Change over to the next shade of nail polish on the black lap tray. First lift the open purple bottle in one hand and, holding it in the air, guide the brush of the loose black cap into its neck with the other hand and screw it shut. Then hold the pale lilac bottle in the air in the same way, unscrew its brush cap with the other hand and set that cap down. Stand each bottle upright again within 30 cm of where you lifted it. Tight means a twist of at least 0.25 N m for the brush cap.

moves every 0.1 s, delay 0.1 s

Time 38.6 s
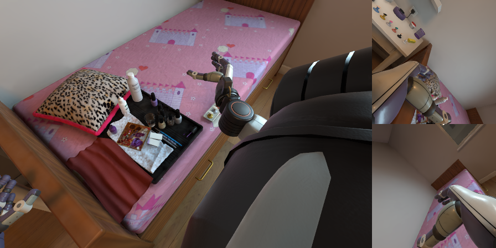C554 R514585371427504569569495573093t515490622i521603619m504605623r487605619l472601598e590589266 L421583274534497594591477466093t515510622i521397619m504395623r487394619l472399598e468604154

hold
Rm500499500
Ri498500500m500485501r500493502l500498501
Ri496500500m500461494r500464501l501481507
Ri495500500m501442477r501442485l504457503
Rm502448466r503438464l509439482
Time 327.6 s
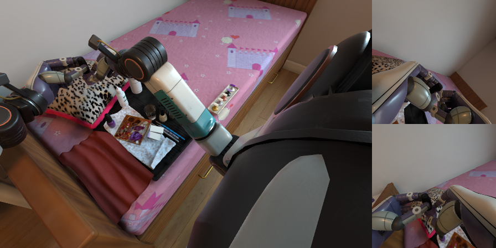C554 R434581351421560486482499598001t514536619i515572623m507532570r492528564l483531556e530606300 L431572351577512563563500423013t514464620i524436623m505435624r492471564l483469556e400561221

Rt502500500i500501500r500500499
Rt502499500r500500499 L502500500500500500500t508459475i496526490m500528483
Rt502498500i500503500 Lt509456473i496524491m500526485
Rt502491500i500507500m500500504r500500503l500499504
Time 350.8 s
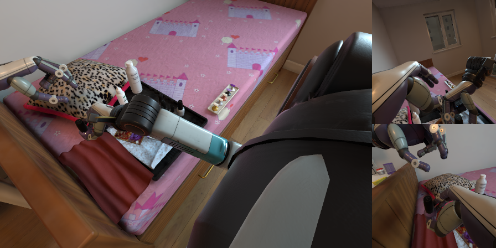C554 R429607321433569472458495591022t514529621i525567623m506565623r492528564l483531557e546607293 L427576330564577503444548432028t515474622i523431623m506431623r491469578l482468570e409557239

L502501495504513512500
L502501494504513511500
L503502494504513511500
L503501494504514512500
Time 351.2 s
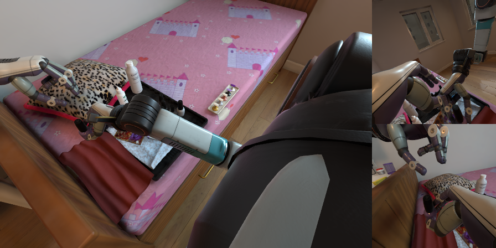C554 R429607321433569472458496591022t515529621i524568623m506565623r492528564l483531557e547607293 L427578327549587496424540449028t515474622i523431623m506431623r491469578l482468570e410551244

L502502494504514512500
L501502494504513511500e500489504
L502502494504513511500e499490502
L502502494504513511500e499492502
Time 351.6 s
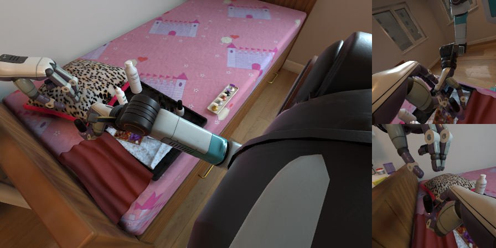C554 R429607321433569472458495590022t515529621i524568623m506565623r492528564l483531557e546607293 L428579325532595494409528468028t515474622i523431623m506431623r491469578l482468570e411547247

L503503494504513511500
L503502494505514512500
L504503493505514512500
L503505493504513511500
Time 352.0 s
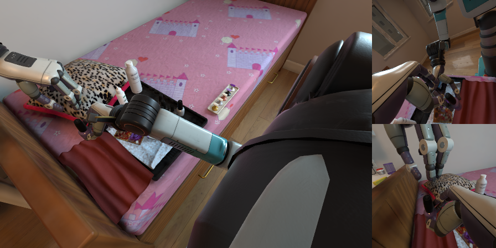C554 R429606321433569472458495590022t515529621i524568623m506565623r492528564l483531557e546607293 L428580322513599496401513490028t515474622i523431623m506431623r491469578l482468570e410544247

L502510495503510508500
L501516497501505504500
L500514499500502502500
L500506500
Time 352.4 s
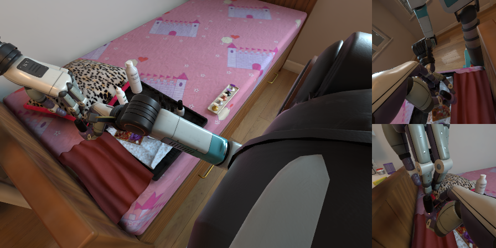C554 R429606321433569472458495591022t515529621i524568623m506565623r492528564l483531557e546607293 L428585320500600500400500505028t515474622i523431623m506431623r491469578l482468570e410545246

hold
hold
L501501499
L503506499501500503500
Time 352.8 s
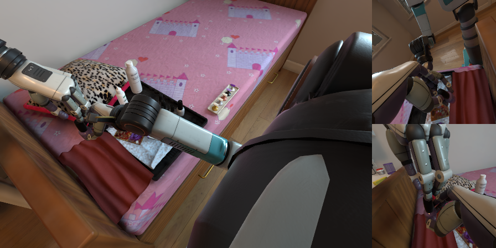C554 R429606321433569472458495591022t515529621i524568623m506565623r492528564l483531557e546607293 L428587320500600500400500505028t515474622i523431623m506431623r491469578l482468570e410546247

L503512500502500506500
L502514500502500505500
L501513499
L500511500
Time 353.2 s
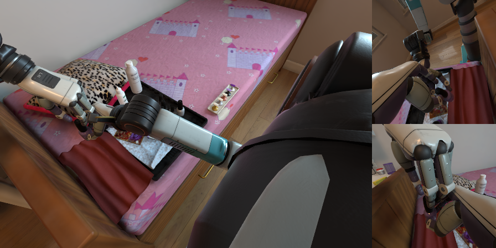C554 R429606321433569472458495591022t515529621i524568623m506565623r492528564l483531557e546607293 L429591320494600502400494505028t515474622i523431623m506431623r491469578l482468570e410548245

L499509500
L500505500
hold
hold
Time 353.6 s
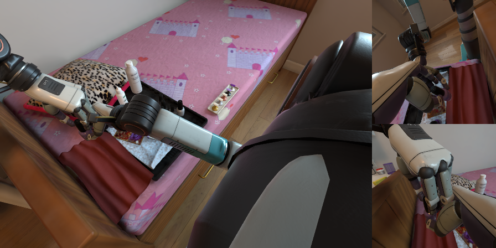C554 R429606321433569472458495591022t515529621i524568623m506565623r492528564l483531557e546607293 L429595320493600502400493505028t515474622i523431623m506431623r491469578l482468570e410550245

Lt500497500i500501500m500502500
L500499500t500494500i500504500m500506500
Rt503524490i498483495m500490496
Lt500495500i500504500m500506500
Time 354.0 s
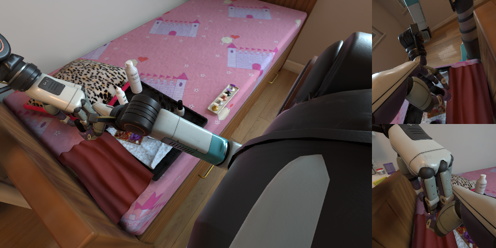C554 R429606321433569472458495591022t515529621i524568623m506565623r492528564l483531557e546607293 L429595320494600502400493505024t515471622i523432623m506433623r491469578l482468570e410550245

Lt499500500i500504500m500506500
Li500504500m500506500
Li500505499m500501499
Li500505499m500499499
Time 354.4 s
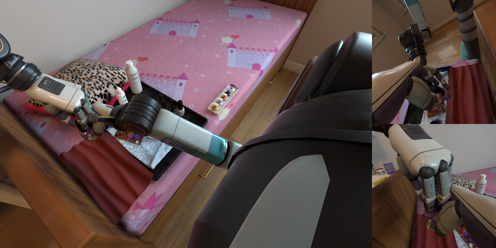C554 R429606321433569472458495591022t514529621i525567623m506565623r492528564l483531557e546607293 L429595320494600502400493505017t515470623i523437623m506439624r491469578l482468570e410549245

Lt500499499i500501500
L500499499t501489497i500502500m500507498r500500499l501500499
Lt502483494i499505499m499511497r500501496l502501497
Lt501485495i499506498m499510497l502501496
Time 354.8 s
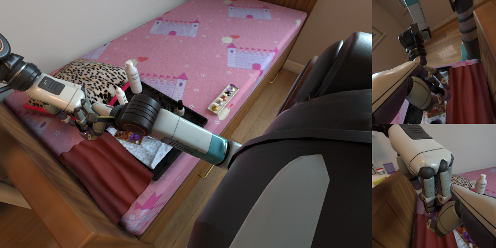C554 R429606321433569472458496591022t514529621i525567623m506565623r492528564l483531557e546607293 L429595320493600502400493505016t515469622i524438623m506439623r491469578l482468570e410549245

Lt501484494i499507498m499510496r500501496l502501496
Li499508498r500501496l502501496
Rt505524491 Lt502484494r500501496l501501496
Lr500501496l501501496
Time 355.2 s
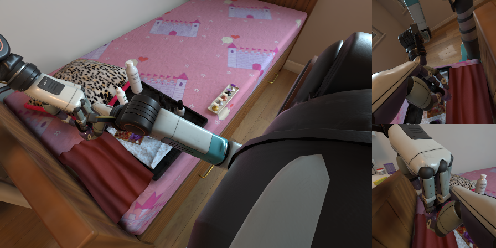C554 R429606321433569472458495591022t514529621i525567623m506565623r492528564l483531557e546607293 L429595320494600502400493505013t515467622i524439622m506441623r492470574l483470565e410550245

Lt502483494i498508498m500510496r500501496l501500497
Lr500501496l501500497
Lm500511495r500501496
L500499501t502482493r500501496l500499498
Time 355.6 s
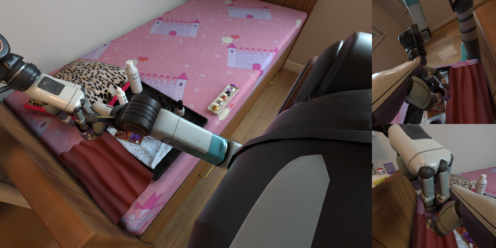C554 R429606321433569472458495591022t515529621i525567623m506565622r492528564l483531557e546607293 L429595320494600502400493505012t515468622i523439623m506441623r492471570l484470561e410550245

Li499509498r500500496
Lt502481493r500500496l500499499
Lm499512495l500499499
Lt502480492r500500497
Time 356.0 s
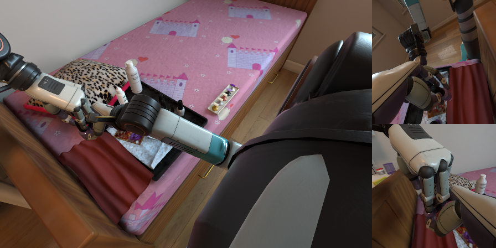C554 R429606321433569472458495591022t515529621i525567623m506565622r492528564l483531557e546607293 L429595320494600502400493506012t515468622i524440622m507441623r492472566l483469558e410549245

Rt502513496i498492498m500495498r500500499 L500500500m499512494
Rt499500500i500499500m500501500r500500501 Lt503479491i498509497r500499498
Rt500499500i500501500r499500500
Rt500499500r500500499 Lt503478491i498510497m499512494
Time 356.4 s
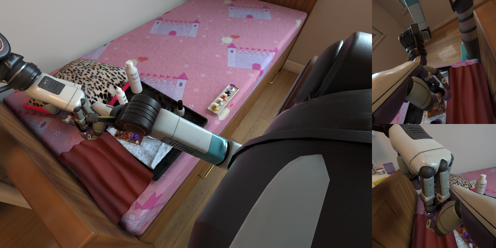C554 R429606321433569472458496591024t515528621i525569623m506566623r492528564l483531557e546607293 L429595320494600502400493506012t515468622i524440622m506441623r492472564l483469557e410549245

Rm500501500r500500499
Rt500499500i500501500
Rt501495500i500505500m500505500r500500501
Rt501492500i499508500m500507500r499501506l500500502
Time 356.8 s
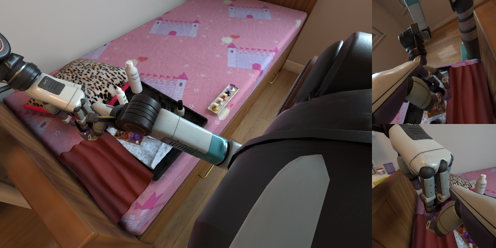C554 R429606321433569472458495591027t515527622i525570623m506567623r492528565l483531557e546607293 L429595320493600502400493505012t516467622i524439622m506442623r492471564l483469557e410549245

Rt500494500i499505500l500500509
Rt500497500i499501500r499503507l500500506 Lt501479492
Rr500501504l500500506
Rr500501503
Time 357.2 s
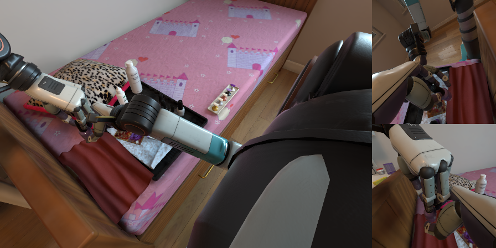C554 R429606321433569472458495591040t515520622i524576623m506574623r492530571l483531563e546607293 L429595320493600502400493505012t516467622i524439622m506442623r492471564l483469557e410549245

Ri500499500r500501503
R499499499r500501503l500501502
Rt500501500r500501503l500501502
Rl499502505
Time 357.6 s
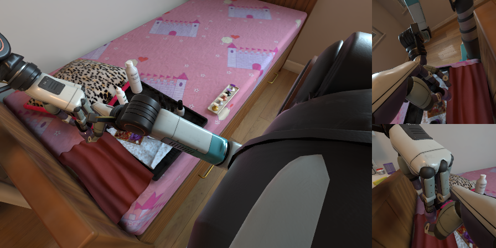C554 R429606321433569472458495591039t515520622i524575623m506574623r492531575l483531565e546607293 L429595320493600502400493505012t515467622i524439622m506442623r492471564l483469557e410549245

R500500500499500502500
R500501500498500505500r500500501
R501501500497500506500
R500501500497500507500
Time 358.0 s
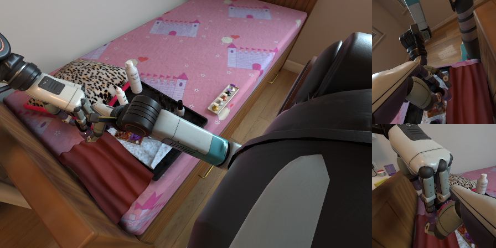C554 R429606321431566471458495591039t515521622i524574623m506574623r492532578l482533570e547607292 L429595320494600502400493505012t515467622i524439622m506442623r492471564l483469557e410549245

R500501500497500508500
R499500499496500508500
R500500499497500506500
hold
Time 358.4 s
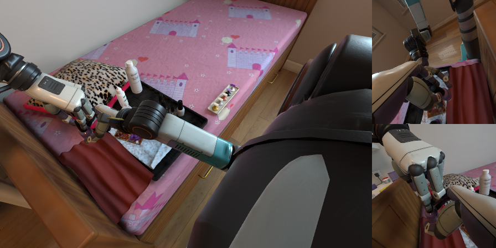C554 R428606321424556468458495591039t515521622i524574623m506574623r492532578l482533570e550607290 L429595320494600502400493505012t515467622i524439622m506442623r492471564l483469557e410549245

R500500500
hold
hold
Rt500503500i500496500m500497500
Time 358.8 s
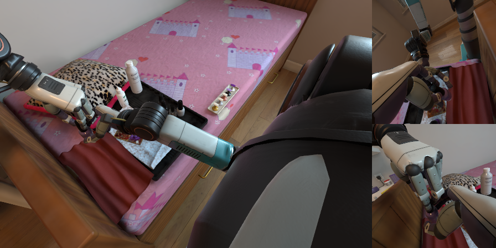C554 R428607321422554467458495591039t515521622i524574623m506574623r492532578l482533570e551607289 L429595320494600502400493505012t515467622i524439622m506442623r492471564l483469557e411549245

Rt500504500i500494500m500495500
Ri500494500 L500499500
Rt500504500i500494500m500495500
Ri500494500m500495500 L500499499t500480492m500513494
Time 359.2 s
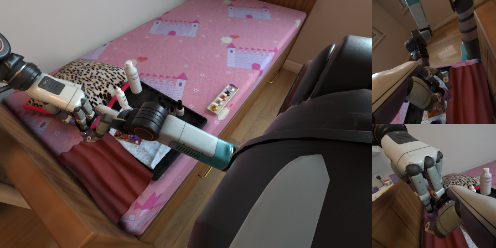C554 R428607321423554467458495591031t515524622i524569623m506570623r492532578l482533570e551607289 L429595320494600502400493505012t515467622i524439622m506442623r492471564l483469557e410549245

Rt500503500i500494499m500495500
Rt499500500i500497500m501500500
Rt500511497i499494498m500496498r500499498l501499499
R502499500t502521493i498489497m500492496r500499496l501499497
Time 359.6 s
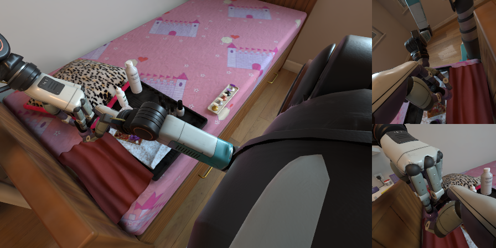C554 R428607321423554467458495591027t516524622i524566623m506566623r492532578l482533570e550608290 L429595320494600502400493505012t515467622i524440622m507441623r492471564l483469557e410549245

Rt503527490i498485496m499487495l502499496
Rr500499496l502499496
Ri498485496r500499496l502500496
Rr500499496l501499496
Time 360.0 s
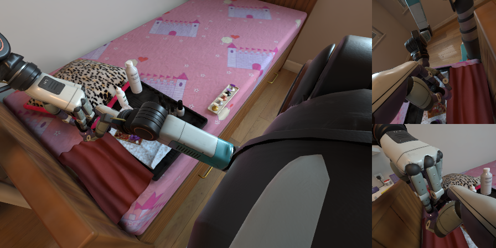C554 R428607321423554467458495591023t515527621i524565623m506565622r492531575l483531566e551607290 L429595320494600502400494505012t515467622i524440622m507441623r492471564l483469557e410549245

Rr500499496l501499496
Rt503526490r500499496l500499496
hold
Rr500499496l500500497
